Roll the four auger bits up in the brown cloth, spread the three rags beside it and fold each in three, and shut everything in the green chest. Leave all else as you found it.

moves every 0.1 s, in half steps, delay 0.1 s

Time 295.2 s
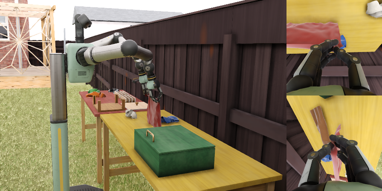C511 R530597708526597505405526481000t500491646i523497645m500508649r477498646e484508639 L514597786526597505480500598000t500506644i523502645m500491649r477500645e448489827

R498506476 L509506479500504500500
R499504480498502501500 L506506484500504500500
R499502488498502501500 L504502491
R496502493500502500500 L498504494500502500500
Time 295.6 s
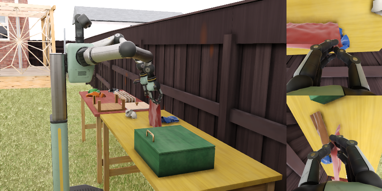C511 R530598703525597504405525483000t500491646i523497645m500508649r477498646e482509637 L516599782525597505482500598000t500506644i523502645m500491649r477500645e450491824

R482512494501502498500 L486514495e506504490
R470524495 L472524495499500502500
R464528495499500498500 L464528495499500504500
R464530495499500496500 L464530497
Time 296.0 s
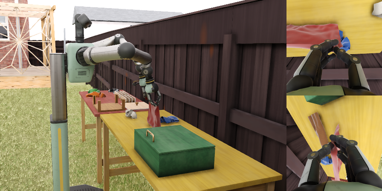C511 R525603702526596504405527484000t500491646i523497645m500508649r477498646e481512634 L512603781524597504483500598000t500506644i523502645m500491649r477500645e451492824

R464530497 L466530496499500502500
R464530497501500498500 L466530496499500504500
R465530495501500498500e494508491 L464530497499500504500
R465530493501500498500e494510491 L465530495499500504500
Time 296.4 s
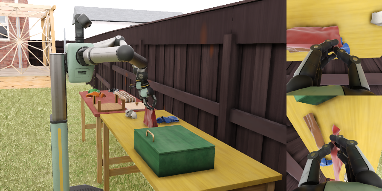C511 R518610701528596505406529484000t500491646i523497645m500508649r477498646e479514632 L505610779521598504483500598000t500506644i523502645m500491649r477500645e452496825

R465528495501500496500 L466530496499500504500
R464530495 L466530496499500504500
R464530495499500498500 L466530496497500503500
R466528496499500498500 L466530496497500503500
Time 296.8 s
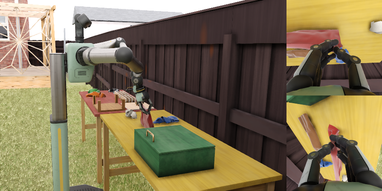C511 R511617699530595505406531484000t500491646i523497645m500508649r477498646e478518630 L498617778518598502483501598000t500506644i523502645m500491649r477500645e453499826

R466530496501500498500 L467530498499500504500
R468528496501500498500 L470526497
R478516495 L479516497501500502500
hold
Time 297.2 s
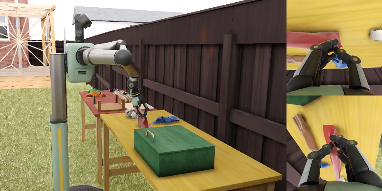C511 R505623699532595505407532484000t500491646i523497645m500508649r477498646e477521629 L492623777516599502482501598000t500506644i523502645m500491649r477500645e454503827

hold
hold
hold
hold
R499496502 L499498502
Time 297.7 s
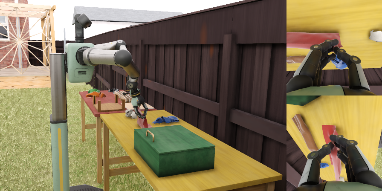C511 R505623699532595505407532484000t500491646i523497645m500508649r477498646e477521628 L492623777516599502482501598000t500506644i523502645m500491649r477500645e454503827

hold
hold
hold
hold
R485512498499500496500 L484512500499502502500
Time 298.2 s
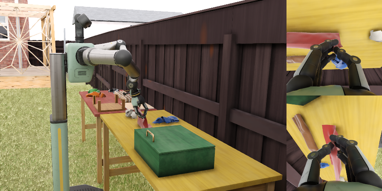C511 R506622699532595505407532484000t500491646i523497645m500508649r477498646e477521629 L493623778516599502482501598000t500506644i523502645m500491649r477500645e454503827

R472528497 L470524497497502503500
R466534496501498496500e491528490 L466530496497500503500
R468528496e487528489 L468530496499500504500e504538514
R465530495501500498500 L467530494499500504500e502550516
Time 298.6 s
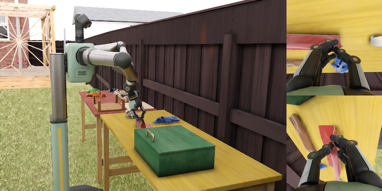C511 R500629698534594506408535483000t500491646i523497645m500508649r477498646e475526627 L487629777513599500483502599000t500506644i523502645m500491649r477500645e454509829

R467530494 L468530496499500504500e501542512
R467530494499500496500 L468530498499500504500e502530501
R468530496501500496500e488526493 L468530496e504526501
R468530496e482528488 L470530495499500502500e502524499
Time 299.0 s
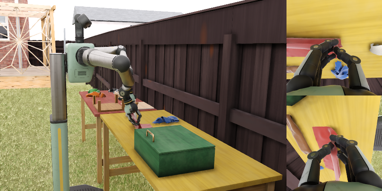C511 R493636697536593506408537484000t500491646i523497645m500508649r477498646e474530626 L480636775510600499483502598000t500506644i523502645m500491649r477500645e454516831

R467530494501500498500e485522489 L468530496499500504500
R468530496501500496500e488520493 L468530496499502504500e498536507
R470528497e488520493 L470530497497502503500e494548516
R470530497501500498500e483522490 L471530499497500503500e495542512
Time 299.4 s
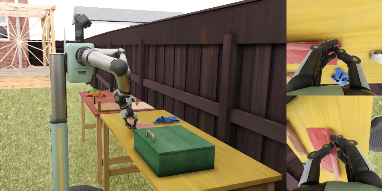C511 R486644696538592506409539484000t500491646i523497645m500508649r477498646e471535624 L473643774506600498483503599000t500506644i523502645m500491649r477500645e454524832

R470530495501500496500e478524487 L470530497499500504500
R471530493e481524491 L472530495499500504500
R472530495e483524490 L472530495499500504500
R472530497501498498500 L473530499
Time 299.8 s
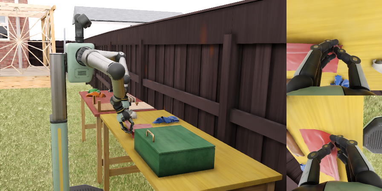C511 R481650695540592506410540484000t500491646i523497645m500508649r477498646e467541622 L468649773503600497483503599000t500506644i523502645m500491649r477500645e454530832

R472530497501498496500 L475530498499500502500
R474530496501500496500e490526501 L475530498499500504500
R479526497e487528499 L477528498499500504500e493534504
R485516498501500498500 L485518500
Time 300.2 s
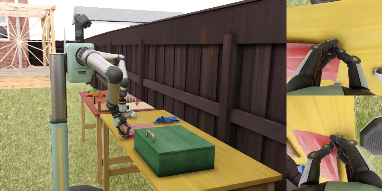C511 R476657694541591507411542484000t500491646i523497645m500508649r477498646e465546622 L463656772501600497483504598000t500506644i523502645m500491649r477500645e453536832

L494506502
hold
hold
Rm500489495r500499499 L497498503t500494497
Rt500503498i500507501m500496497r500506501 L496498507t500501499i500493501m500505497r500494501
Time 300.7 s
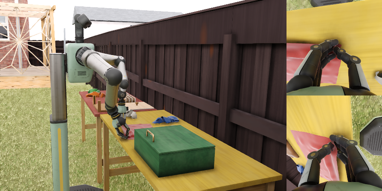C511 R476657694542590507411543484000t500491646i523497645m500508649r477498646e464547622 L463657773500600496483504598000t500506644i523502645m500491649r477500645e452537832

R496496501t500490499i500514501m500509498r500514501 L496498509t500513500i500485501m500492497r500484501
Rt500481499i500526501m500512498r500526501 L496498509t500521500i500473501m500485497r500480501
R498496501t500480500m500518499r500522500 L498500507t500522501
R498496501i500516500r500516500 L497500505t500514501i500484501m500487500r500485501
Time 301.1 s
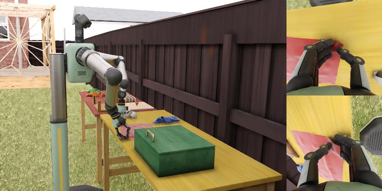C511 R476657694542590507411543484022t500478645i523518647m500519647r477518647e464547622 L463657774501600497483503598024t500522645i523480646m500480646r477483646e452537834

Rt500493500i500509500r500509500 L497498503t500507500
Rr500504500 L497498503
hold
R496498501
hold
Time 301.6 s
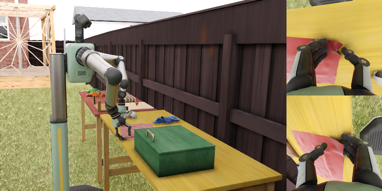C511 R476657694542590507411543484037t500472645i523527647m500527647r477527647e464546622 L463657775500600497483503598038t500529645i523474647m500473647r477473647e452537834

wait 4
R496500499 L498500499
hold
hold
hold
R496486501m500501500 L497488503
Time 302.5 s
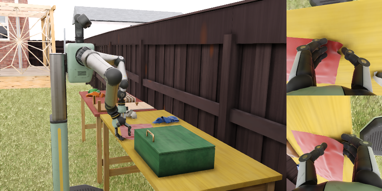C511 R476657693542590507411543484037t500472645i523527647m500526647r477526647e464546622 L463657774500600497483503598038t500529645i523474647m500473647r477473647e452537834

R494476502 L497480503
R494472502 L499476502
R496472501 L499478502
R496472499 L499478502
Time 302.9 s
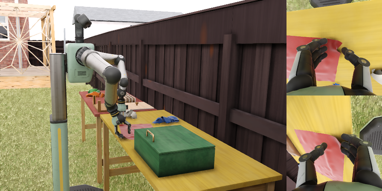C511 R475651693542590507411543484038t500472645i523527647m500527647r477527647e462544619 L463653775501600496483504598038t500529645i523474647m500473647r477473647e452534835

R494472500 L498478501
R498472507 L499478502
R501476512 L499480504
R502486508
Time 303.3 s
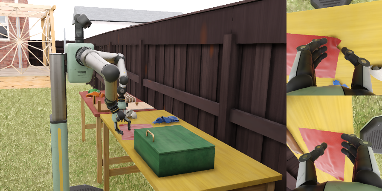C511 R475646695542590507411543484038t500472645i523527647m500527647r477527647e461541618 L463648775501600497483504599038t500529645i523474647m500473647r477473647e451531836

L499496502
L498498501
hold
R497498505498498501500t500502500i500498500m500498500r500499500 Lt500498500i500501500m500502500r500502500
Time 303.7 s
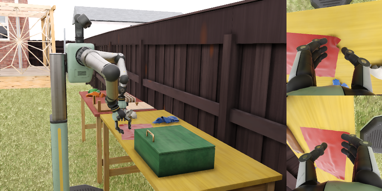C511 R476645695542590507411543484038t500472645i523527647m500527647r477527647e461541618 L463648775500600497483503599038t500529645i523474647m500473647r477473647e451531836

R503492520499494502500t500503500 L499492502i500502500
R513484534497488505500t500502500i500499500 L499486504t500494499i500504499m500503499r500504499
R521480542496484507500r500499500 L503480510500502500500t500499500i500501500m500501500r500501500
R530478552494484508500 L504478515500508500500
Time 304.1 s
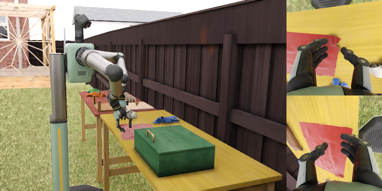C511 R479643701539592509411540476034t500474645i523525647m500525647r477526646e469542624 L463645776500600497484503599032t500525644i523476646m500476646r477476646e451529838

R534478559492484508500 L507476519500512500500m500499500r500499500e498470509
R537476563492482508500 L507476521500514500500
R537474563494482508500e560488577 L508474523500514500500
R535476561493484506500 L508474523500514500500
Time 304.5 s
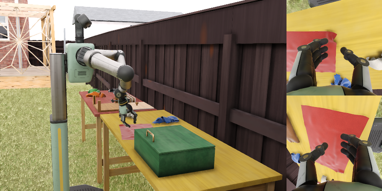C511 R487638714532594510413533463034t500474645i523525647m500525647r477525646e483542640 L466640780500600497494503600034t500526645i523475647m500475646r477475647e450523840

R535476563493482506500 L510474524500514500500
R534476566494482508500 L511476526502516499500
R534476566494482508500 L511476528502516499500
R533476564494482508500 L511474528500514500500
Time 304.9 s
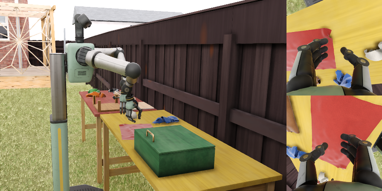C511 R494633727525596509417526450034t500474645i523525647m500525647r477525646e491540653 L468635786500600498505502600034t500526645i523475647m500475646r477475647e448518843

R536474565494482508500 L511474526500514500500
R536474565496482507500e527468565 L511474526500514500500
R535476563496482507500e526458568 L511474526500514500500
R535476561494482508500 L511474526502514499500
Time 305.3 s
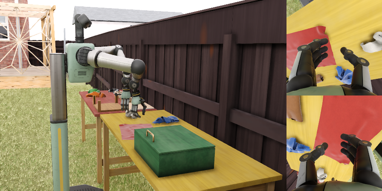C511 R503629741518598508424519438034t500474645i523525647m500525647r477525646e497534667 L471630792500600498516502599034t500526645i523475647m500475646r477475647e445512847

R533476562494482508500e516474570 L511474526502514499500
R533476562496482507500e514464569 L511474526500514500500
R535474563495482505500e510464572 L511474526500514500500
R535476563495482505500 L511476526500514500500
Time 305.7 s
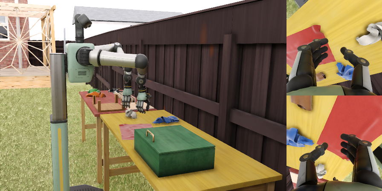C511 R511624755512599506432512428034t500474645i523525647m500525647r477525646e500526682 L474624797500600498526502596034t500526645i523475647m500475646r477475647e443508849

R535476563496482507500 L511476526502514499500
R536474565496482507500 L511474526502516499500
R535476563496482507500e496474586 L511474526500516500500
R532478560493482506500e487466594 L511474526500514500500
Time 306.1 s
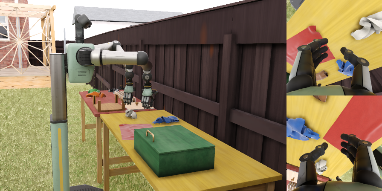C511 R520619770504600503443505418034t500474645i523525647m500525647r477525646e500522699 L478619804500600499539501592034t500526645i523475647m500475646r477475646e440503852

R535476561495482505500e477468601 L510474524502514499500
R535476561495482505500e471474603 L510474524502514499500
R527478547497486505500e472488584 L509480518500510500500
R512488522e484498543 L502490508
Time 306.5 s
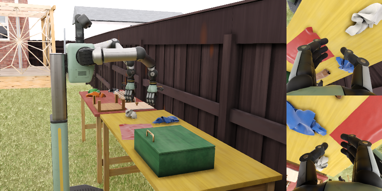C511 R526615781500600500453500412034t500474645i523525647m500525647r477525646e495516719 L480614808500600499546501589034t500526645i523475647m500475646r477475646e437499853

R501496502500498500500
hold
L499498496
hold
